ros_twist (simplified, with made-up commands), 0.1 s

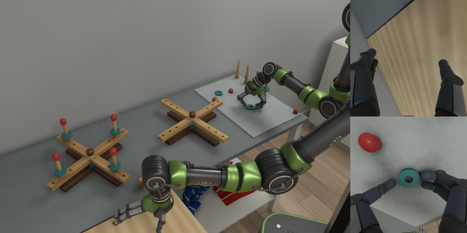R 411 -426 12, 0 0 -100, -99 -14 0, 46, tips 0 -32 129, 12 31 131, -12 31 131. L 673 472 135, 49 20 -85, -78 -33 -53, 126, tips 0 75 145, 12 -74 147, -12 -74 147. Base. Camera 398 1017 1033, 22 -76 -62, -96 -29 1

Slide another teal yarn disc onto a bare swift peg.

right_twist: {linear: {x: 0.000, y: 0.000, z: 0.000}, angular: {x: 0.00, y: 0.00, z: 0.00}}
right_gripper: {position: 0.038}
right_thumb: {thumb_x: 0.000, thumb_y: 0.074, thumb_z: 0.001}
right_index: {index_x: 0.000, index_y: -0.071, index_z: -0.009}
right_middle: {middle_x: 0.000, middle_y: -0.071, middle_z: -0.009}
left_twist: {linear: {x: 0.000, y: 0.000, z: 0.000}, angular: {x: 0.00, y: 0.00, z: 0.00}}
left_gripper: {position: 0.126}
left_thumb: {thumb_x: 0.000, thumb_y: 0.000, thumb_z: 0.000}
left_index: {index_x: 0.000, index_y: 0.000, index_z: 0.000}
left_middle: {middle_x: 0.000, middle_y: 0.000, middle_z: 0.000}
cmd_vel: {linear: {x: 0.000, y: 0.000}, angular: {z: 0.00}}
